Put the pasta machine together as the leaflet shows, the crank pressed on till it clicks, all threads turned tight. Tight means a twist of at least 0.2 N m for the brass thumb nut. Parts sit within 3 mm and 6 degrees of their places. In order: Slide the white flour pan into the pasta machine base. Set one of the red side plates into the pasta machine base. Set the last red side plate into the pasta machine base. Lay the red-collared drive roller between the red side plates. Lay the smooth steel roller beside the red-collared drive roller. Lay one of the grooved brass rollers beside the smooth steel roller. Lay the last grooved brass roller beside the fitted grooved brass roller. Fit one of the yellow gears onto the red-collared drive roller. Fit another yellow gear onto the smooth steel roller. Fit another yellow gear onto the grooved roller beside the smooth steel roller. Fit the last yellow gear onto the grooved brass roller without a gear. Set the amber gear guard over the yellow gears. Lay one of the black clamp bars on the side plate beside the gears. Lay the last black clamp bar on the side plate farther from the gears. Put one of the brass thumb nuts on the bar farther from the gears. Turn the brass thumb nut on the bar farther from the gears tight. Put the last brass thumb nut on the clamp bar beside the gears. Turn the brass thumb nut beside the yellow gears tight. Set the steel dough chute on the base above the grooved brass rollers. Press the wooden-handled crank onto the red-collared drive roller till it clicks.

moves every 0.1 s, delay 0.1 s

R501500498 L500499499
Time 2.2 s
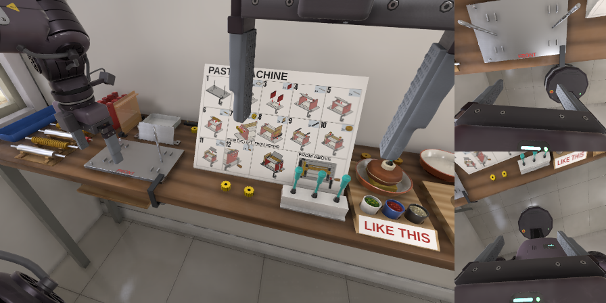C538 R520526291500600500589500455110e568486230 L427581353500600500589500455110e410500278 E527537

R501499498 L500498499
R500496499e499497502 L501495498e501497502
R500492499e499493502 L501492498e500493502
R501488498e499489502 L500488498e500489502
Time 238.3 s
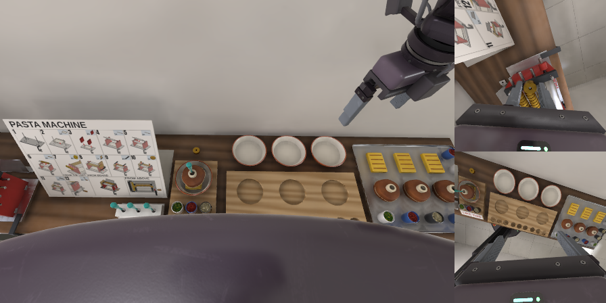C563 R572587316500600500594500535110e621511261 L321660298500600500472500404032e375557257 E500563

L502499499500446500500
L501499499500445501500
L501499498500445501500
L501499498501446500500
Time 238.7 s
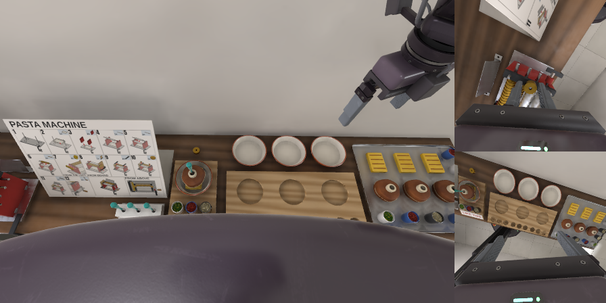C563 R572587316500600500594500535110e621511261 L321660298499600499552500415032e375559257 E500563

L502499498501446500500
L502498499500445500500
L501498499500445500500
L502499499500446500500
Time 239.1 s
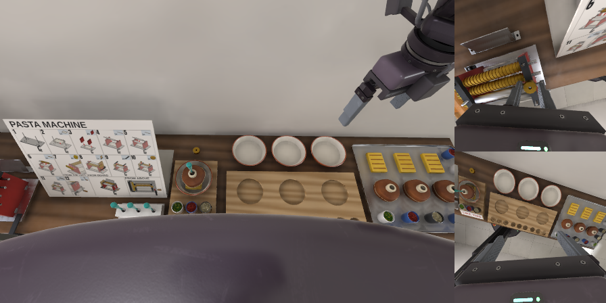C563 R572587316500600500594500535110e621511261 L321660299500600499598500482032e376561257 E500563

L502499499501446500500
L502499498501445501500
L501498497500445500500e502501502
L502498498500446500500
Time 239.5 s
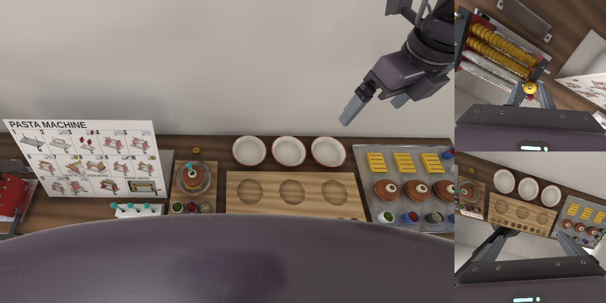C563 R572587316500600500594500535110e621511261 L321660298500600499579501561032e376562257 E500563

L502498500501446500468
L502499499501445500500
L502499498500453500500
L502499498500492500500
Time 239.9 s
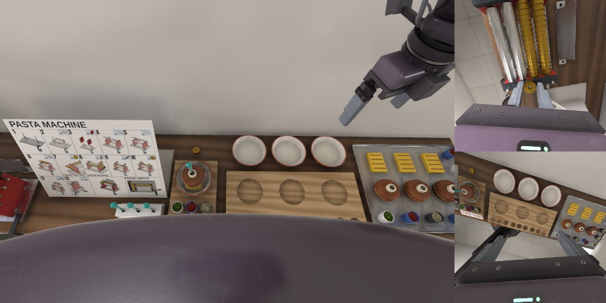C563 R572587316500600500594500535110e621511261 L321660298500600500513500599025e376564257 E500563

L502499499500533500500
L502499499500552500500
L502499499500555500500
L502499499500555500500
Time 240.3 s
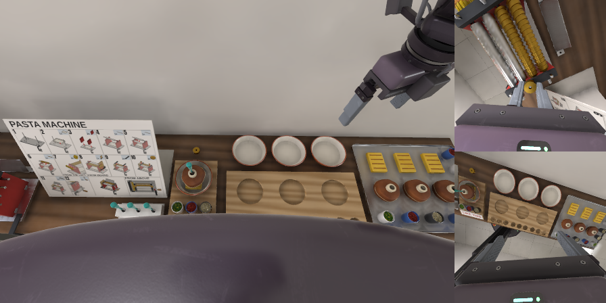C563 R572587316500600500594500535110e621511261 L321660299500600500570500571024e376563257 E500563

L502499499500555500500
L502499499500554500500
L502499499499554500500
L502499499499555500500
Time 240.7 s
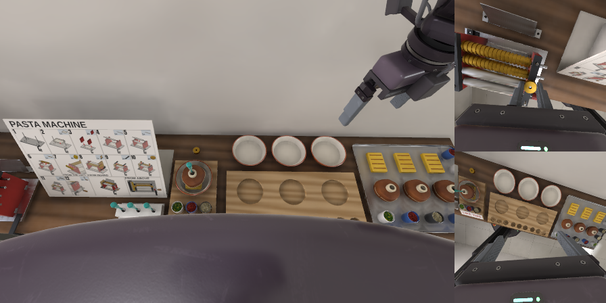C563 R572587316500600500594500535110e621511261 L321660298500600500600500506024e376562257 E500563

L502499499500555500500
L502499499500554500500
L502499499500554500500
L502499499500555500500
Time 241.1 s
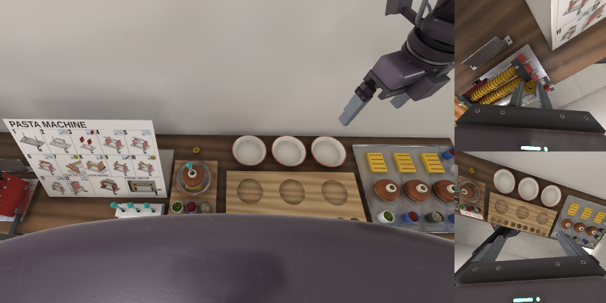C563 R572587316500600500594500535110e621511261 L321660298500600500564500423024e376560257 E500563

L502499499500555500500
L503499499500555500500
L503499499500554500500e500494502
L503499499500554500500
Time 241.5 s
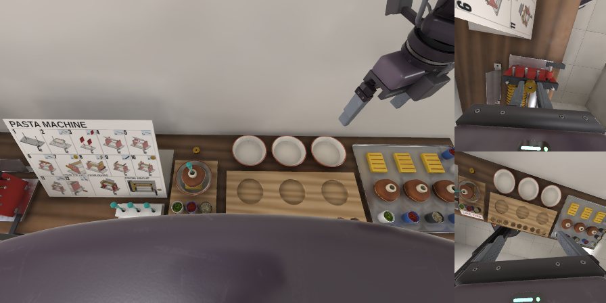C563 R572587316500600500594500535110e622511261 L321660299499600500485500401024e375558257 E500563

L503499499499555500500
L503499499499555500500
L502499499500554500500
L502498498500554500500
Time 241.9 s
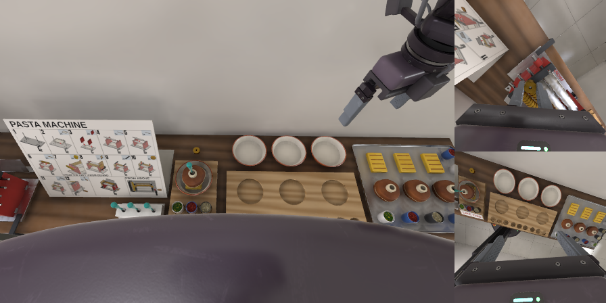C563 R572587316500600500594500535110e622511261 L321660299499600500417500444024e375556257 E500563

L502498498499555500500
L502498498499555500500
L502498499500554500510
L502498499500555500508
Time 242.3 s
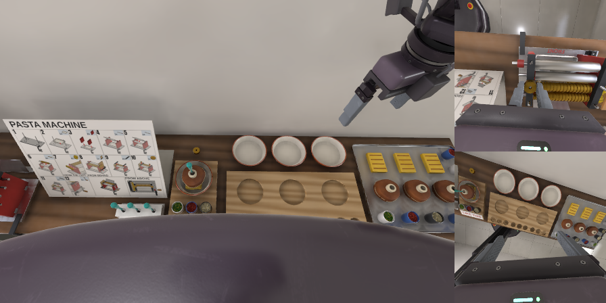C563 R572587316500600500594500535110e622511260 L321660298500600500403500525024e375555257 E500563

L502498499499551500500
L502498499500531500500
L501499498500510500500
L501499497
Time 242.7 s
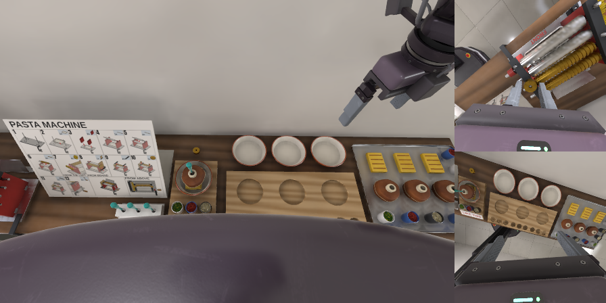C563 R572587316500600500594500535110e621511260 L321660298500600500426500567032e375555258 E500563

L501499499500500500500
hold
hold
hold
L502498498500477500500
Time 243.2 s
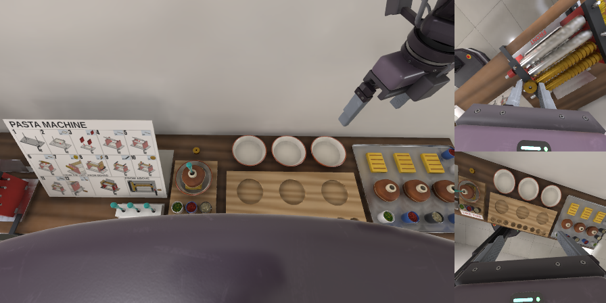C563 R572587316500600500594500535110e621511261 L321660299500600500426500568032e375555258 E500563

L502498498500453500500
L501499498500446501500
L501499498501446501500
L501499499501445500500
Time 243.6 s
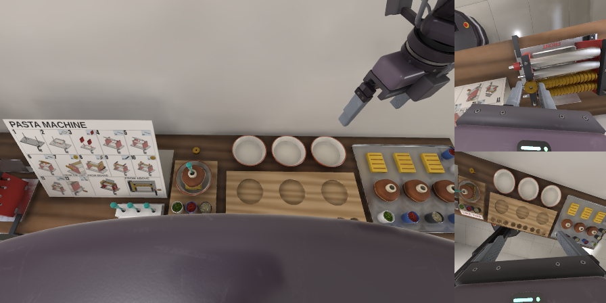C563 R572587316500600500594500535110e621511261 L321660298499600499400499508032e375556257 E500563

L501499499500445500500e502501505
L502499499500446500500
L502498500501446500500
L501498498500445501500
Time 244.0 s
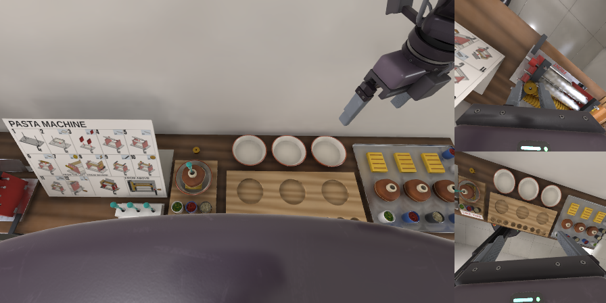C563 R572586316500600500594500535110e621511260 L321660298500600500427500431032e375556257 E500563

L501498498500445500500
L501499499501446500500
L502499499500446500500
L502499499500445500500
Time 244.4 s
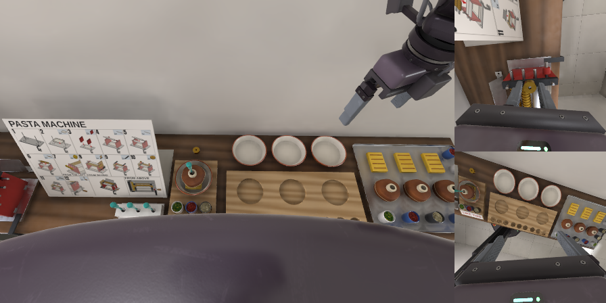C563 R572586316500600500594500535110e621511260 L321660298500600500502500400032e375558257 E500563

L502499499500445501500
L501498498500445501500
L501498498501446500500
L501499499501446500500
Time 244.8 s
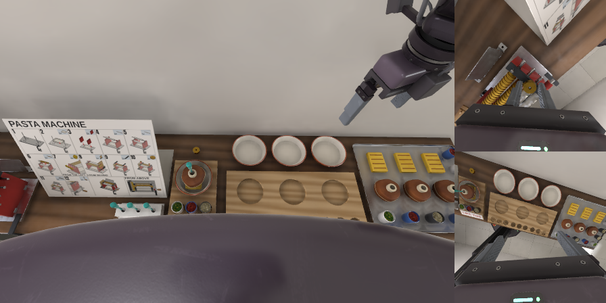C563 R572586316500600500594500535110e621511260 L321659298499600499576500435032e375559256 E500563

L502499499500446500500
L502499499500445500500
L502499499501445500500
L502499498501446500500
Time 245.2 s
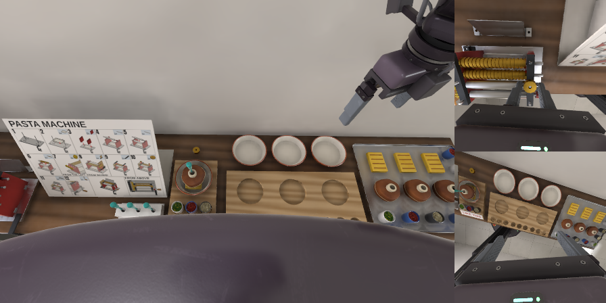C563 R572586316500600500594500535110e621511260 L321660298499600500599501513032e376561256 E500563

L501498498500446500468
L502499498500446500500
L503499499500453500500
L501498499500492500500
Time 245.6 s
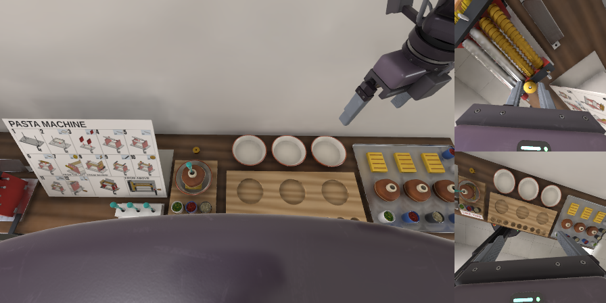C563 R572586316500600500594500535110e621511260 L321660298500600499558501581026e376563257 E500563

L501498499500533500500e501494503
L502498499500551500500
L502498499500555500500
L502498499500555500500
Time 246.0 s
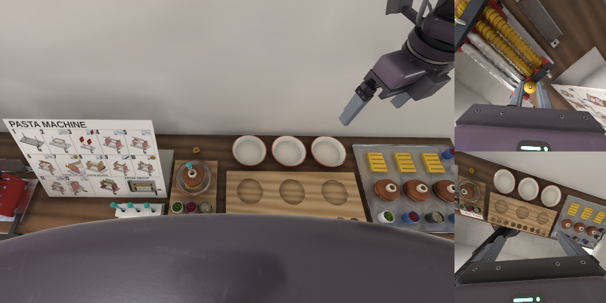C563 R572587316500600500594500535110e621511261 L321660298500600499588501547024e376561257 E500563

L502498499500555500500
L502498499500555500500
L502498499500555500500
L502498499500555500500
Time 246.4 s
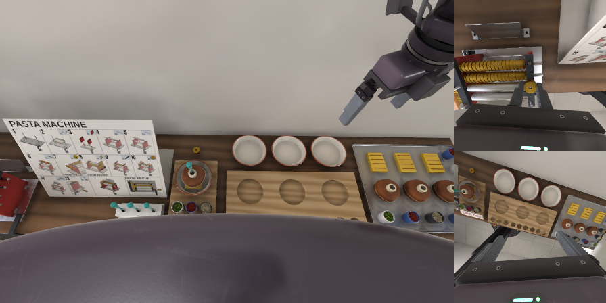C563 R572587316500600500594500535110e622511261 L321660298499600500594500465024e375560257 E500563

L502498499500554500500
L503498498499554500500
L503498498499555500500
L503498498499555500500
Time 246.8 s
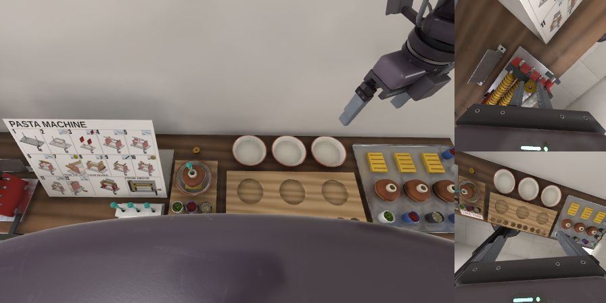C563 R572587316500600500594500535110e622511260 L321660298499600500537500407024e375558256 E500563

L503498498499555500500
L503498498499555500500
L503498498499554500500
L503498498499554500500
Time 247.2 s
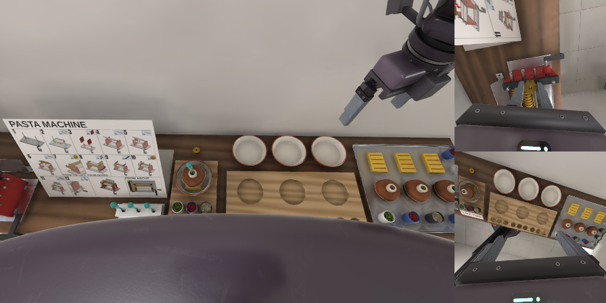C563 R572587316500600500594500535110e622511260 L321660298499600500455500410024e375557256 E500563

L503498498499555500500
L503498498499555500500
L503498498499555500500e502496506
L503498498499555500500
